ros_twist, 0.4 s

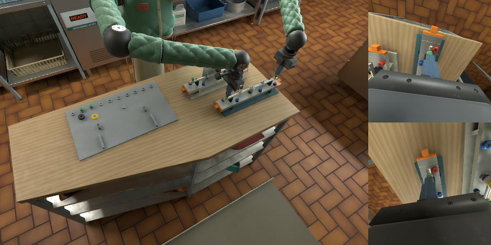R 769 245 135, 0 0 -100, -99 -15 0, 0. L 717 581 135, 0 0 -100, 99 15 0, 0. Base. Camera 1357 -246 938, -50 22 -84, 33 94 5

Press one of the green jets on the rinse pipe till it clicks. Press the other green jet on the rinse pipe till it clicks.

right_twist: {linear: {x: -0.003, y: -0.001, z: -0.050}, angular: {x: 0.00, y: 0.00, z: 0.00}}
right_gripper: {position: 0.000}
left_twist: {linear: {x: -0.004, y: -0.001, z: -0.048}, angular: {x: 0.00, y: 0.00, z: 0.00}}
left_gripper: {position: 0.000}
cmd_vel: {linear: {x: 0.000, y: 0.000}, angular: {z: 0.000}}
